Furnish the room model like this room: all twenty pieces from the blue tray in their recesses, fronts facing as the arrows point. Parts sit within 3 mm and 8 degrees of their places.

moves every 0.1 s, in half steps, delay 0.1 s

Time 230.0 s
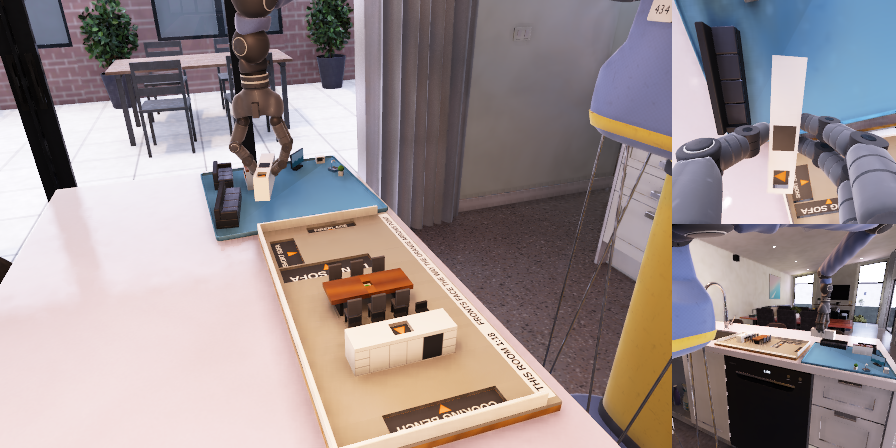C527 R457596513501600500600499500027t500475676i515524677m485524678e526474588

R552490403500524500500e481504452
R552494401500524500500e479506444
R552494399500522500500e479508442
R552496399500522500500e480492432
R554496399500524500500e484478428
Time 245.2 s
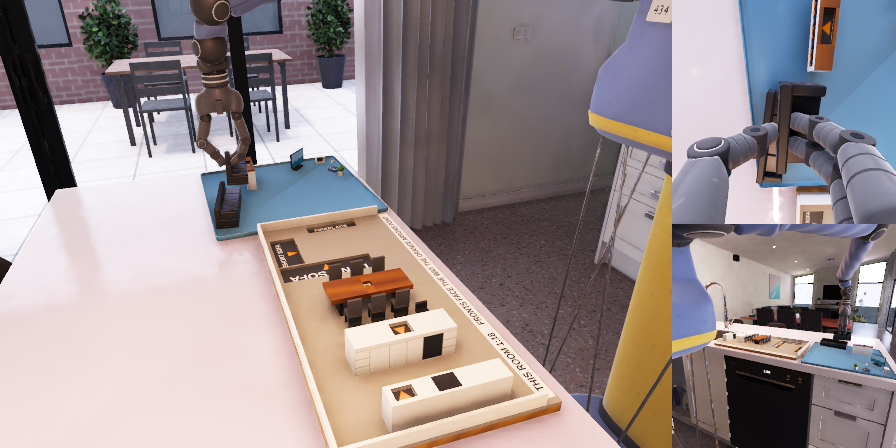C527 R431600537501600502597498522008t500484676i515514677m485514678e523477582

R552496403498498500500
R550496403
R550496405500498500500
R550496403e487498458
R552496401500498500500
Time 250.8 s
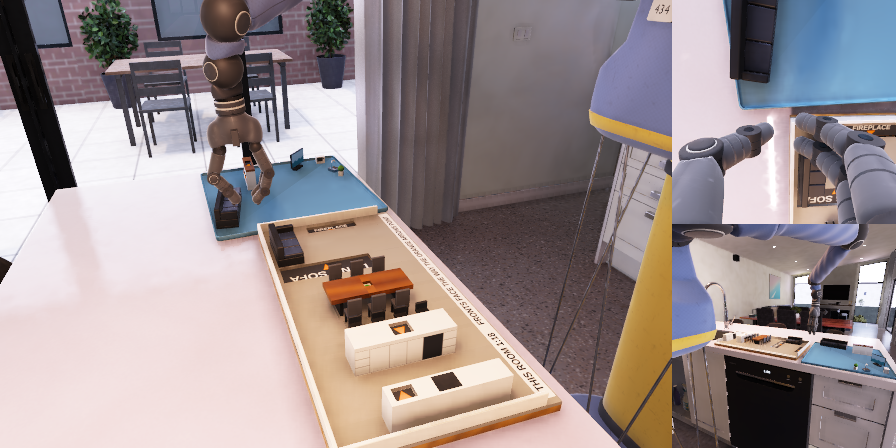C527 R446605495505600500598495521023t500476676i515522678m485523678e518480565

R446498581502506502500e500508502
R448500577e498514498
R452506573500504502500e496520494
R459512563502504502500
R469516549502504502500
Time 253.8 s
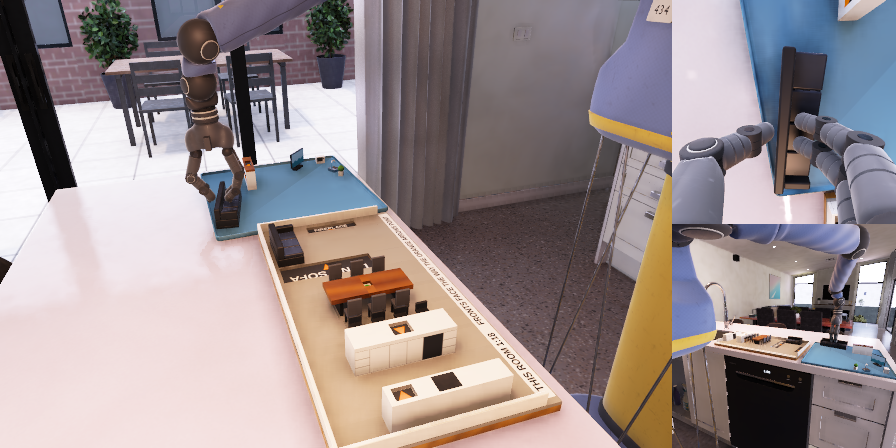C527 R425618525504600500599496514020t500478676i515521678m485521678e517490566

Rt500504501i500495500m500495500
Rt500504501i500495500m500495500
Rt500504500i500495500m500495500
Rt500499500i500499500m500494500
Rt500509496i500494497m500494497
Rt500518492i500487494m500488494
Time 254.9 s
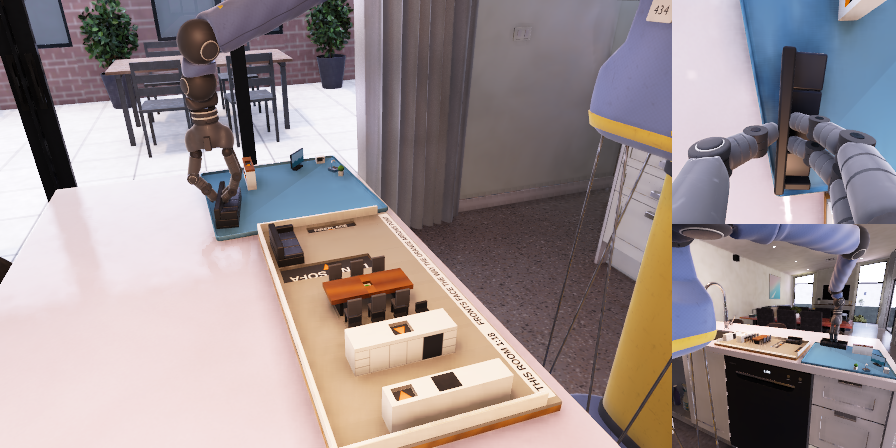C527 R425618525504600500599496514007t500484676i515514677m485514678e517490566

hold
R504494500
hold
hold
hold
R504476498
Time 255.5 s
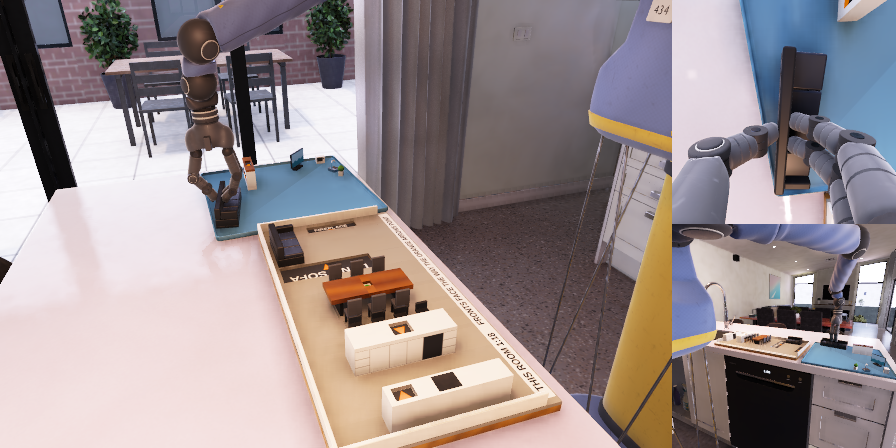C527 R425617526504600500599496514007t500484676i515514677m485514678e517490566

R504452498
R506426496502490500500
R508410494502480500500
R512400488500470498500
R518402482500466498500
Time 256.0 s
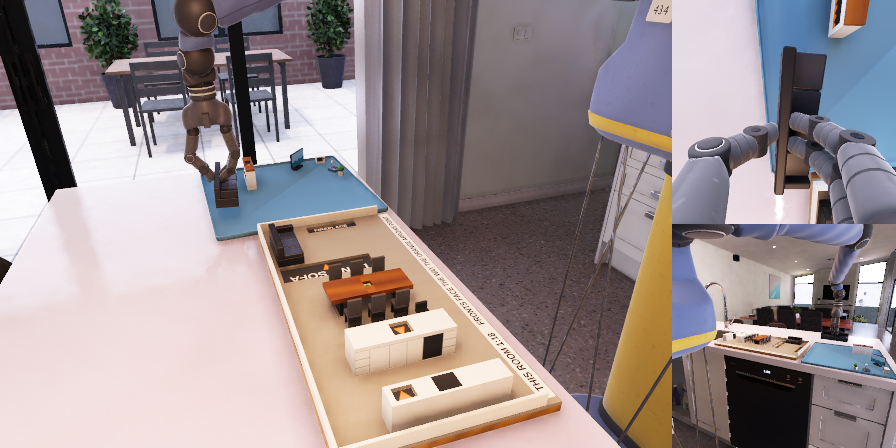C527 R426602525503600501597497524007t500484676i515514677m485514678e518481568

R525406471502464498500e505440478
R535414461502462496500e507438474
R547428449502462496500e505450476
R555444441502464498500
R560462433502464498500
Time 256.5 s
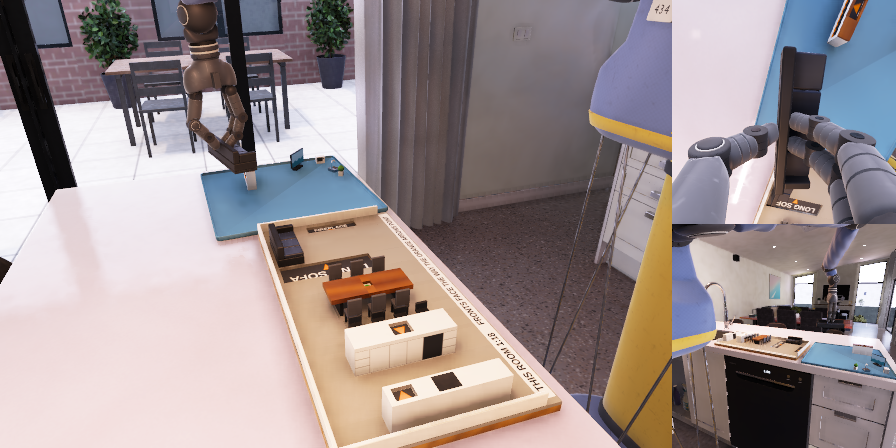C527 R434580515504600503583495555007t500484676i515514677m485514678e522463567

R564478428502464498500
R564490426502464498500
R566496424502462498500
R568496424502462498500e497484464
R566494426502464498500e497484462
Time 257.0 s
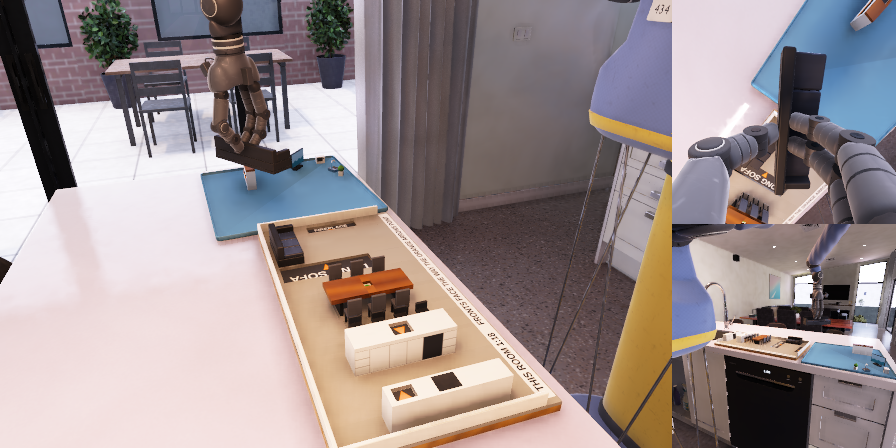C527 R451577496503600506559493580007t500484676i515514678m485514678e523456564

R566494424502464498500e497486460
R566496424502464498500
R566496426502464498500
R566496426502462498500
R566496426502462498500
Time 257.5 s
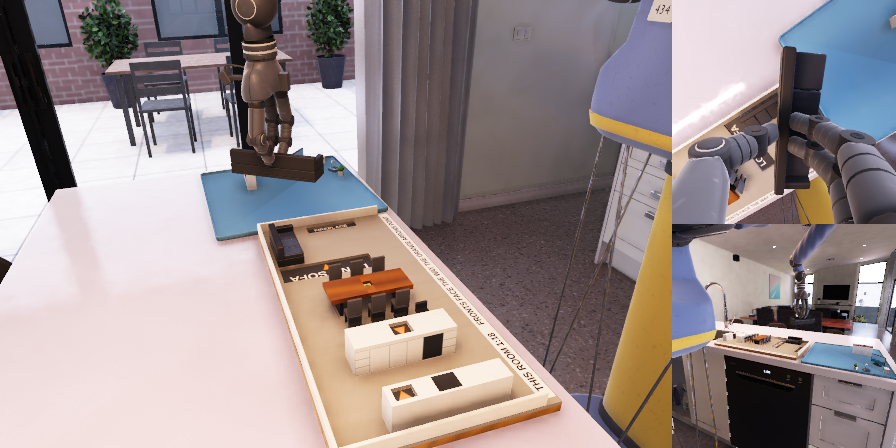C527 R468577476501600509528491595007t500484676i515514678m485514678e523450554

R566496426502464498500e499488450
R566498424500464500500e499490448
R566504424500464500500e499494446
R566516428502464500500t500522490i500483493m500483492e497502442
R560528435502464500500e495510442
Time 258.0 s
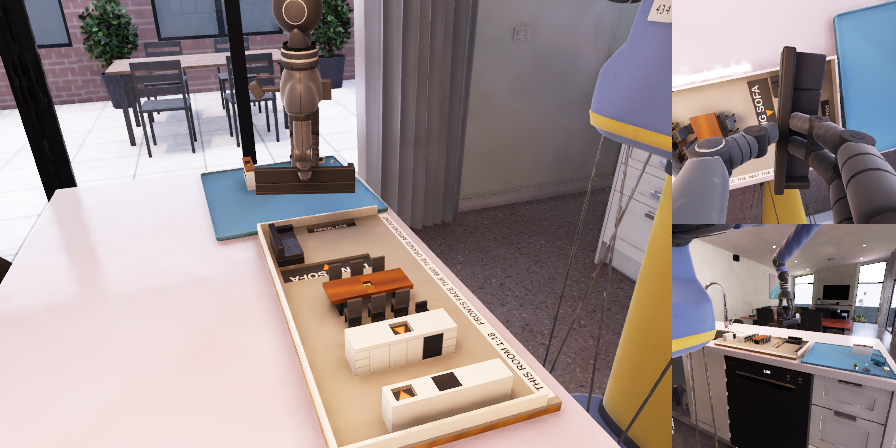C527 R485578456498599510494490599007t500484676i515514678m485514678e523446541

R547552449502468500500e489526448
R533574465500474500500e485542456
R516590484500486500500
R506592496
R502580500
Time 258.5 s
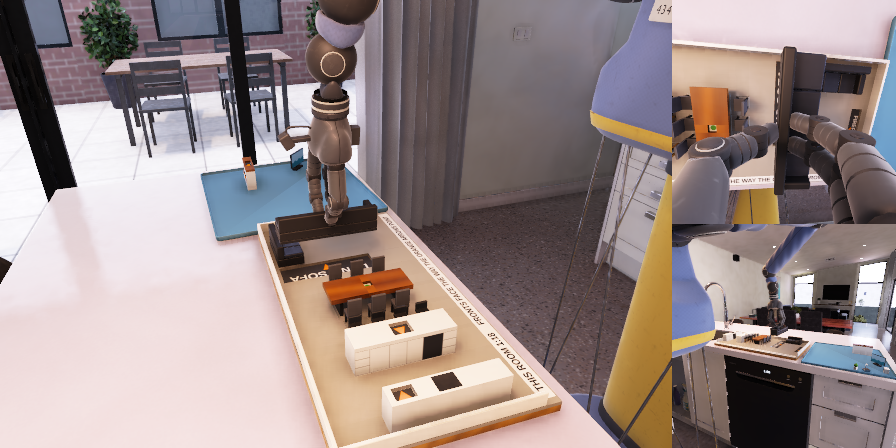C527 R494597446496599511472488595007t500484676i515514678m485514678e521453528

R502566500
R504546498
R504530498
R504512498
R504502498500498500500
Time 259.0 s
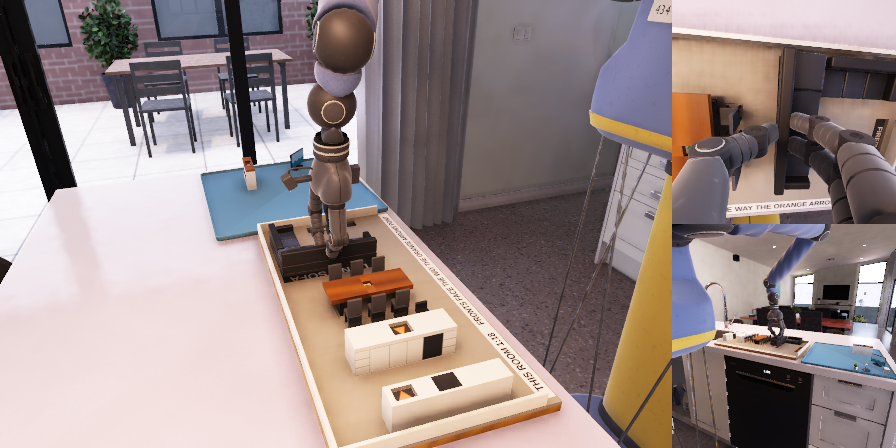C527 R493612446496599511472488595007t500484676i515514678m485514678e517465525

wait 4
R502496500
hold
hold
R502496498
hold
hold
R504502500504500502500
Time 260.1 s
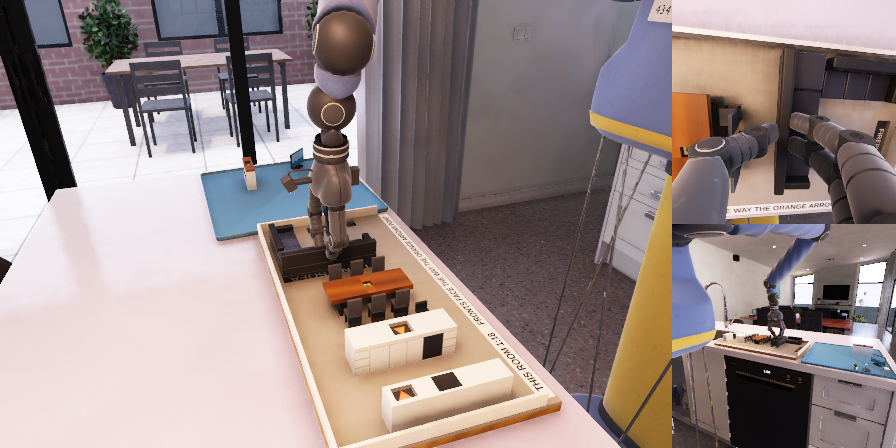C527 R493612446496599511471489595007t500484676i515514678m485514678e517466525

R504508500506500504500
R504508498506500504500
R504502496
R508498496
R512496496
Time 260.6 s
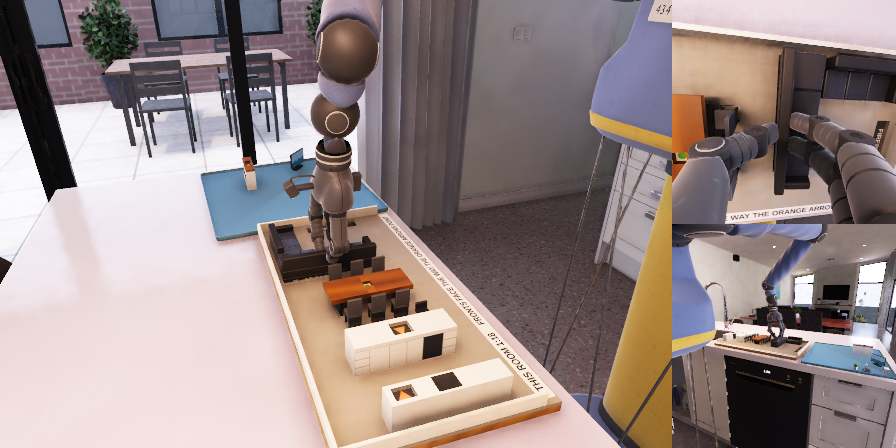C527 R494615446494599514472485595007t500484676i515514678m485514678e517467521

R510498496
R506498498498500498500
R504500502494500496500
R500502504492500494500
R498504506492500494500
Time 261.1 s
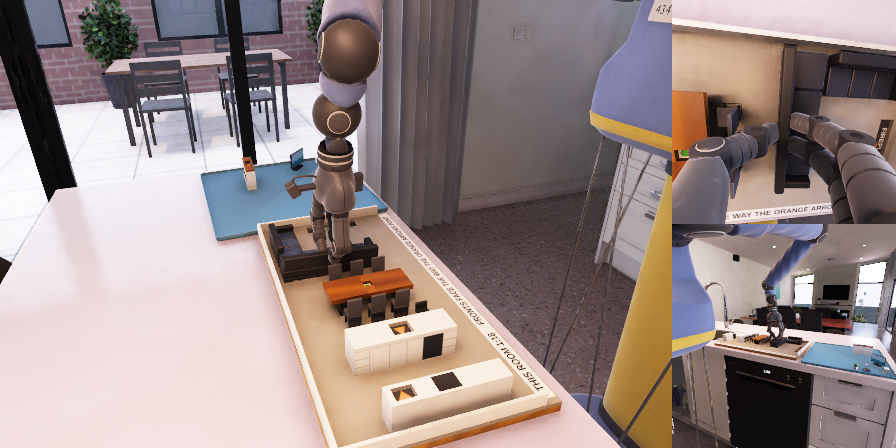C527 R494615446495599512472487595007t500484676i515514678m485514678e517467523

R498502506492500494500
hold
R502498500
hold
hold
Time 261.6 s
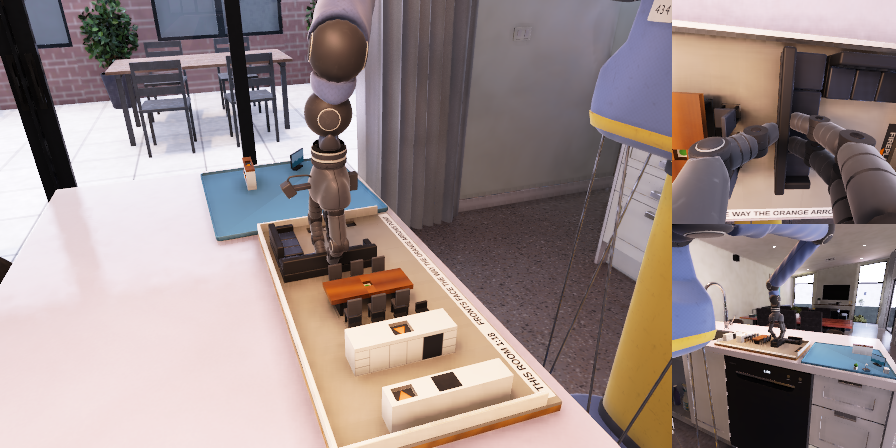C527 R494616447498600507471493596007t500484676i515514678m485514678e516469529

R504500498t500511496i500491497m500491497
Rt500499500i500499500m500499500
Rt500498500i500501500m500501500
Rt500497500i500503500m500503500
Rt500497500i500504500m500504500
Rt500497500
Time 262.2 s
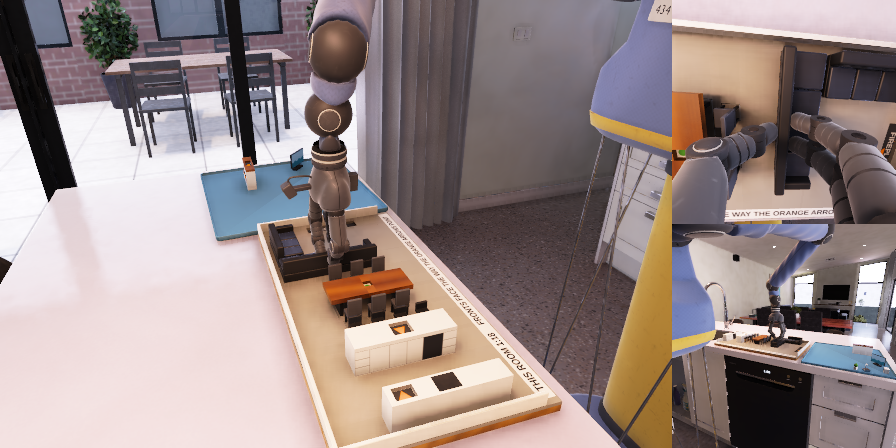C527 R494616447498600507471493596013t500481676i515517678m485516678e516469529

R502496500t500498500i500503500m500503500
R502496500i500502500m500502500
Rt500499500m500502500
Ri500501500
R502486500500502500500e502492498
R500466502500504500500
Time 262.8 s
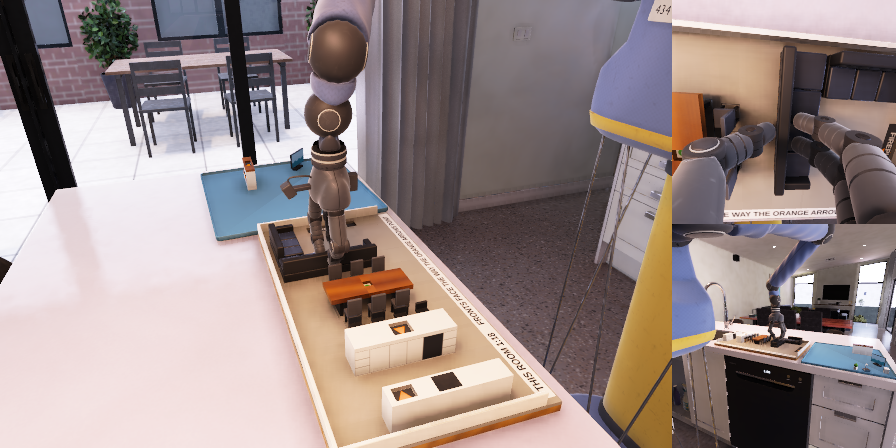C527 R494616447498600507471493596019t500478676i515520678m485520678e516469529

R492448520500512500500
R481442550498524500500
R468448577498532500500t500492500i500508500m500507500
R458464593500534500500
R456482599500536500500e502528596
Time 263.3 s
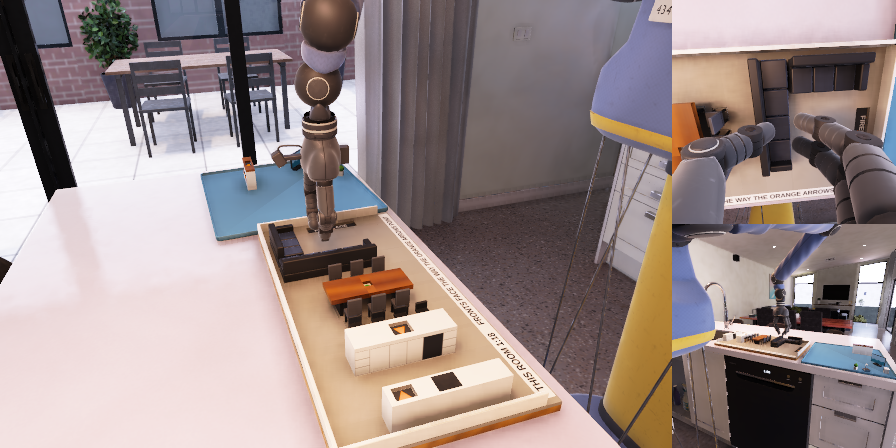C527 R489605457499600506487494599022t500477676i515522678m485522678e518462541

R454492599500536500500m500503500e502542598
R456498601500534500500e508528586
R456496599500534500500
R456496599500536500500
R456496601500536500500
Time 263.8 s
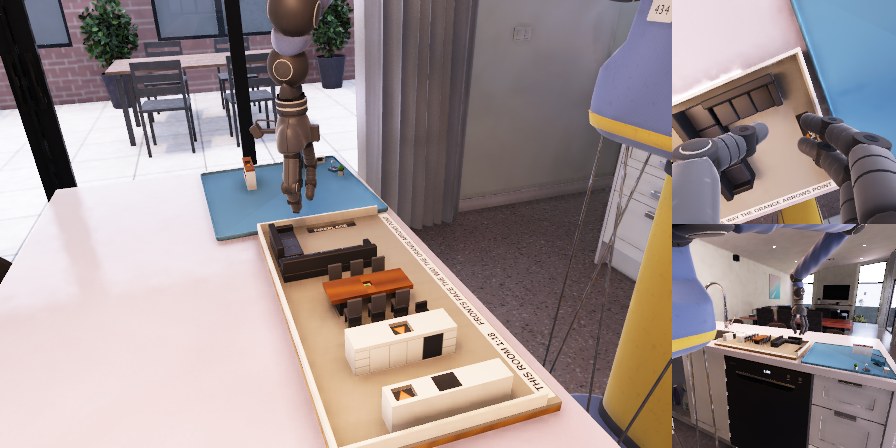C527 R477603484502600505520495598035t500470676i515528678m485528678e520467566

R456496601500536502500
R456496601500536502500e517514560
R454498601500536502500e517512554
R456496597500534502500
R456496599500534502500
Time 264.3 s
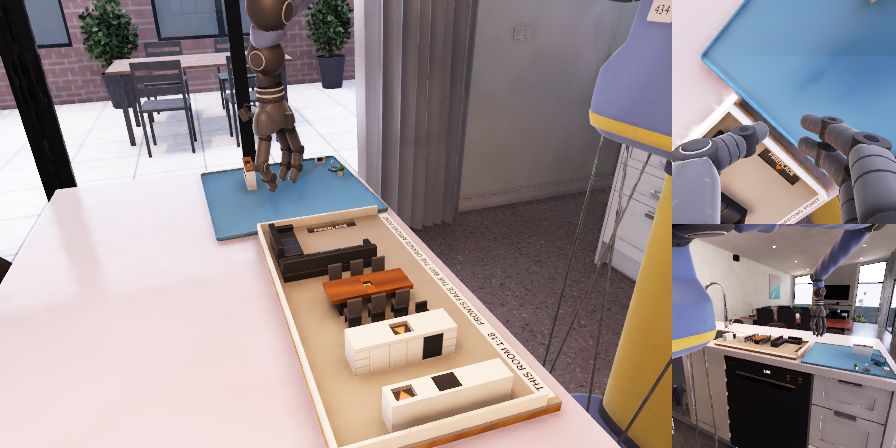C527 R464603512503600503552496586035t500470676i515528678m485528678e526471585

R456496599500536502500
R456496601500536500500
R456496599502536500500e511514526
R456496601502536502500e509514522
R456496599502534502500e509518522
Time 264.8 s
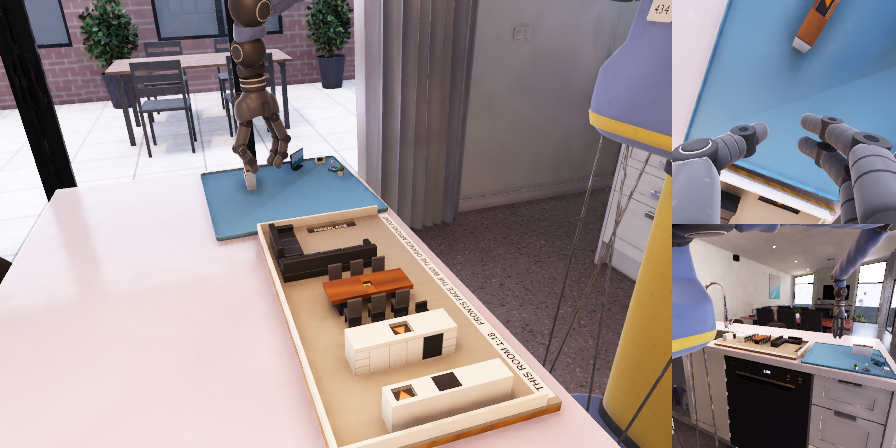C527 R451603540504600502577496564035t500470676i515528678m485528678e531475597

R458500599500534502500e504522516
R458504597500534502500
R462508587502532502500
R468512571502528502500
R477516551502520502500
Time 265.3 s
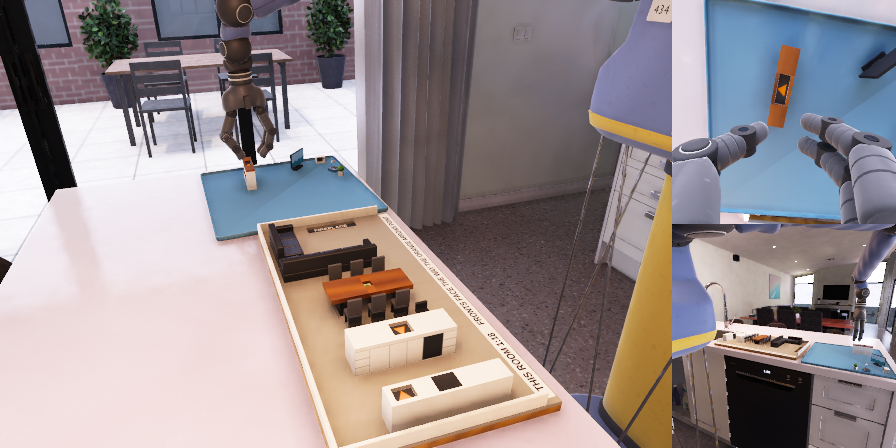C527 R439604567504600501593496536035t500470676i515528678m485528678e533479603

R489520530502514502500
R496514512
R500506504500502502500
hold
hold
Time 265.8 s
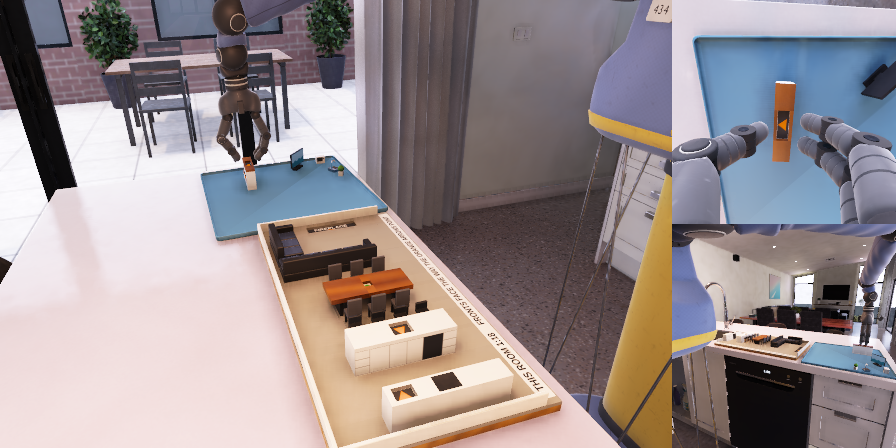C527 R435609575503600501597497525035t500470676i515528678m485528678e532483603

hold
R504496498
hold
hold
R504496498
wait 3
R504502498
R506512496
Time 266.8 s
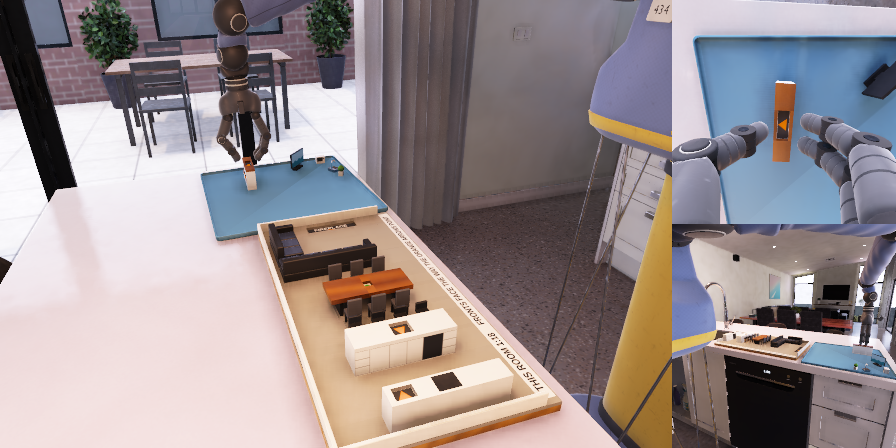C527 R435609575503600501597497525035t500470676i515528678m485528678e532483603

R504520496
R502524498
R504520498
R504516498
hold
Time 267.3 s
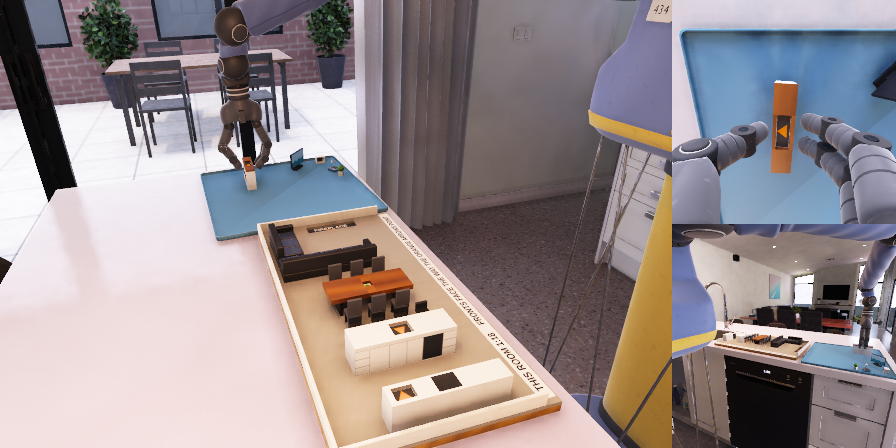C527 R435615575503600501597497525035t500470676i515528678m485528678e532486602

hold
Rt500504500i500495500m500495500
Rt500505500m500494500
Ri500495500
Rt500505500i500494500m500494500
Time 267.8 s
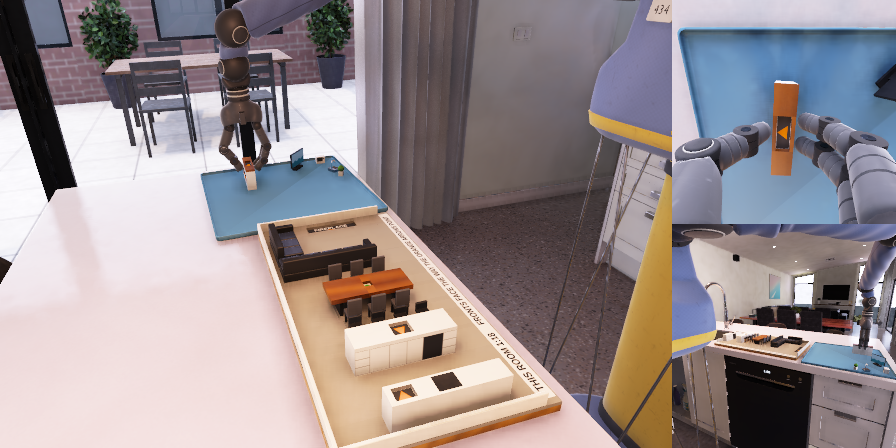C527 R435616575503600501597497525028t500474676i515525678m485524678e531487602

Rt500505500i500494500m500494500
Ri500494500m500494500
Rt500503499i500498499m500497499
Rt500509496i500493497m500493497
Rt500516494i500489495m500488495
Rt500518493i500487495m500486495
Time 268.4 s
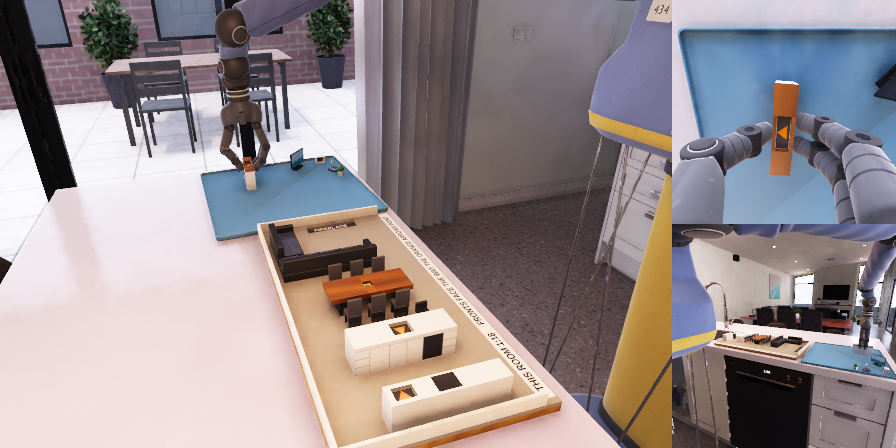C527 R435616575503600501597497525020t500477676i515520678m485520678e531487602

Ri500487495
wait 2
R506478498500498500500
R508458494500492502500
R516442482500482502500e504466500
R527438469500472502500
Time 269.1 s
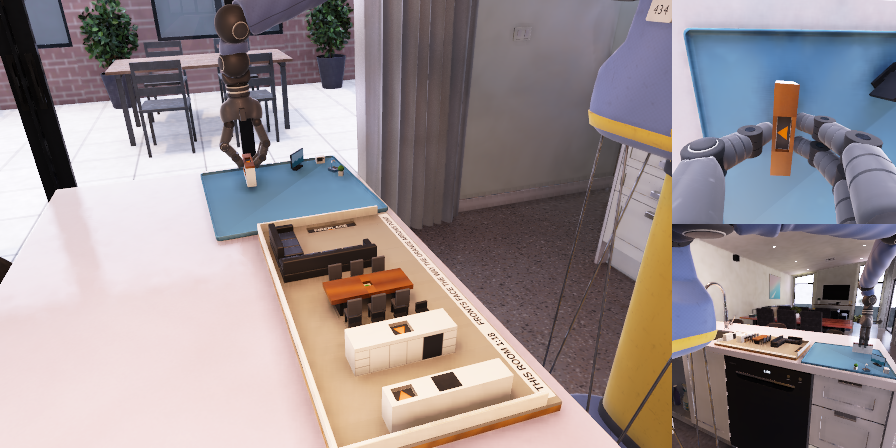C527 R436612574502600501596498528019t500478676i515520678m485519678e532485604

R537444451500466502500
R547462443500464502500
R551476437500462500500
R550484433500462500500
R552490431500462502500
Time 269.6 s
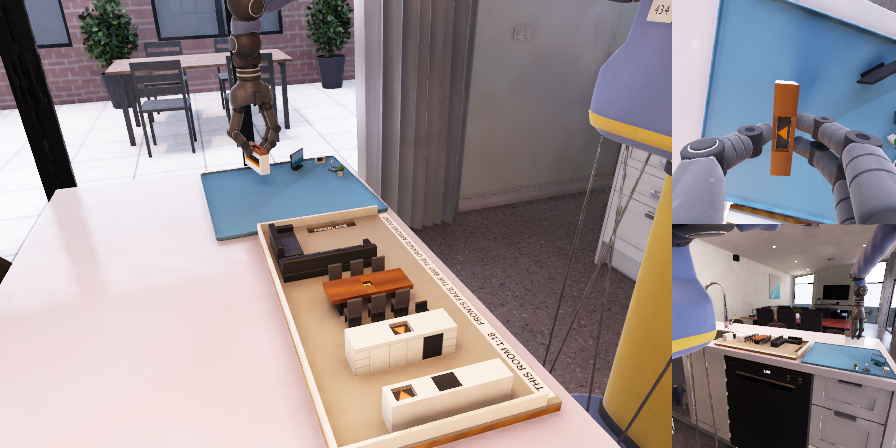C527 R445601561500600501583500556019t500478676i515520678m485519678e537475608

R554494431498464502500
R554494433498464500500e498490494
R552494433498462500500e496488490
R552496431498462500500e496502494
R552498433498464500500e496520500
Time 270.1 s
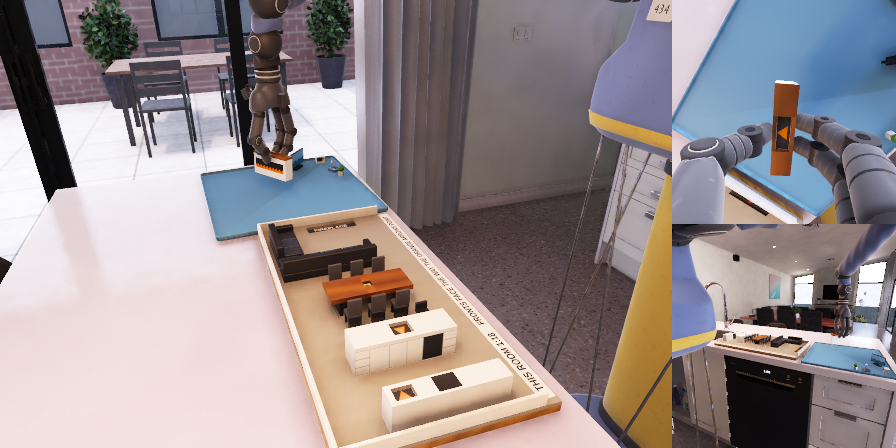C527 R459600543498600500559501581019t500478676i515520678m485519678e538471608

R552498433498464500500e494520498
R552498433498464500500e492508490
R552496431496462500500e492500486
R552496431496462500500e490498482
R552496431498464500500e487496478
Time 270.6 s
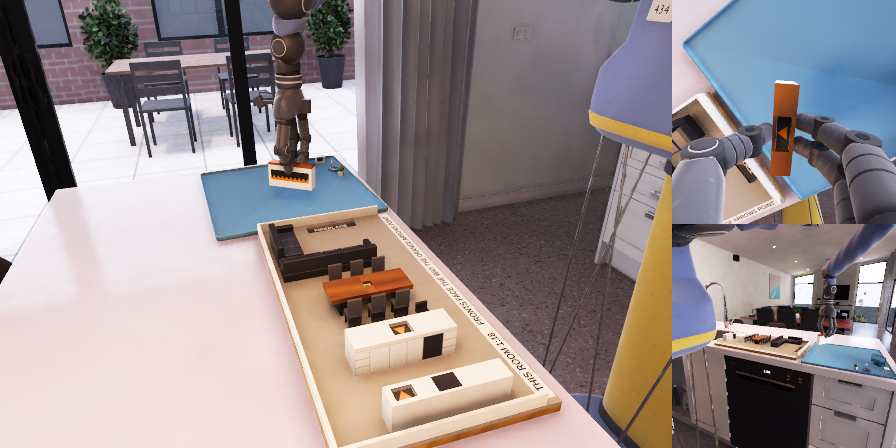C527 R472600525497600497527503596019t500478676i515520678m485519678e536473606

R552496431498464500500e485498474
R552500433496464500500e487500476
R552502433496462500500
R550508435498464500500
R547514439498466500500
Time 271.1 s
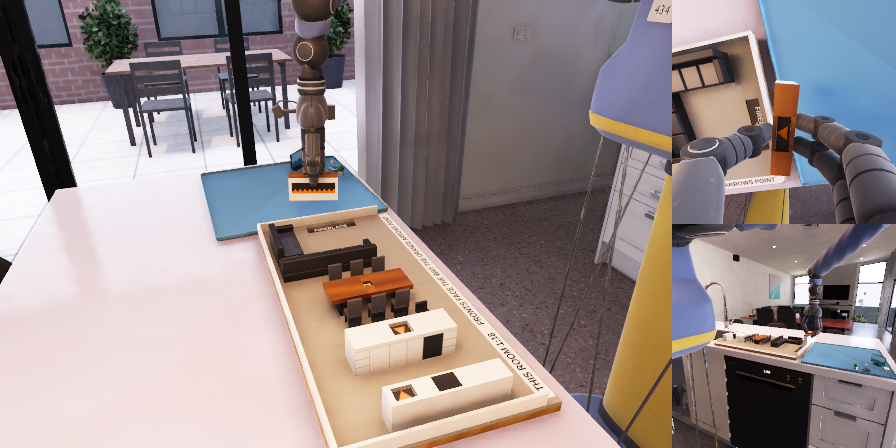C527 R486601507498600494493506600019t500478676i515520678m485519678e533471599

R535526451498472500500
R523534469498482498500
R514534486498490498500
R506528496
R502514500
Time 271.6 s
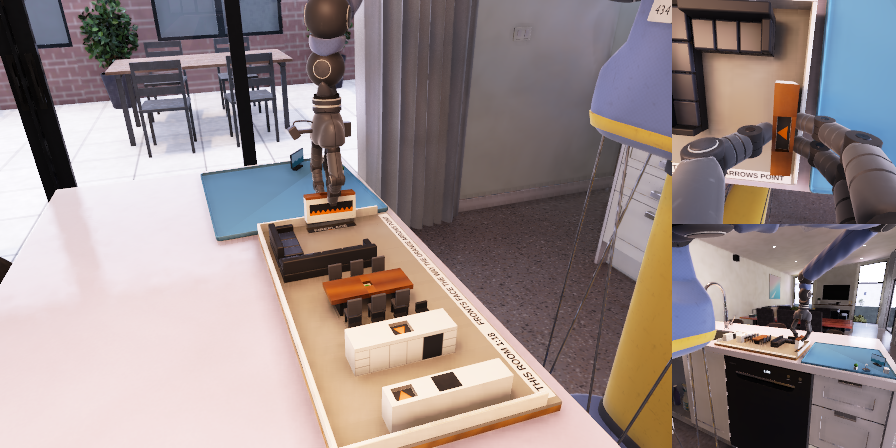C527 R494608496500600493471507596019t500478676i515520678m485519678e528474592

R502502500
Re500498500
R504496498
hold
hold
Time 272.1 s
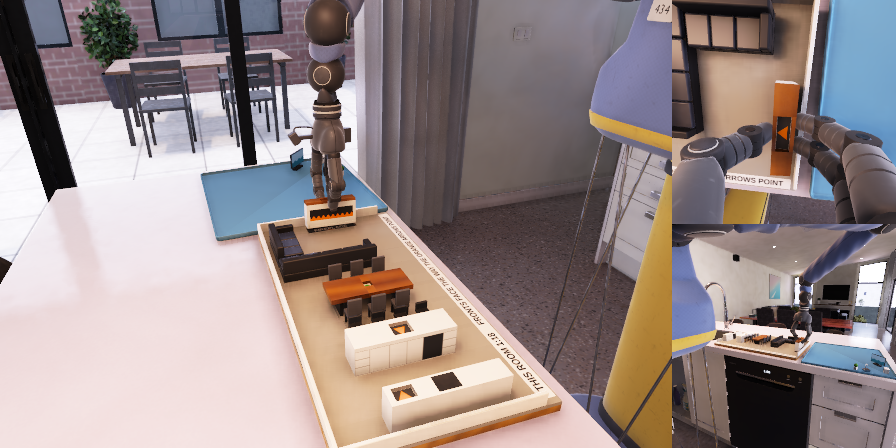C527 R494611496500600492471507595019t500478676i515520678m485519678e528475592

hold
hold
R502496500
R502496500
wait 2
R504502502496500500500
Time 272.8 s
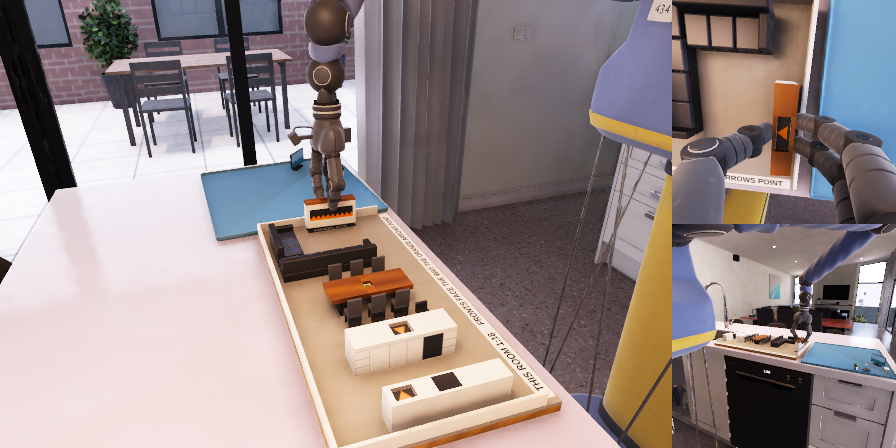C527 R493611496500600492471507595019t500478676i515520678m485519678e528475592

R504506504494500500500
R504506504
R504502500498500500500
R506500502
R508500504
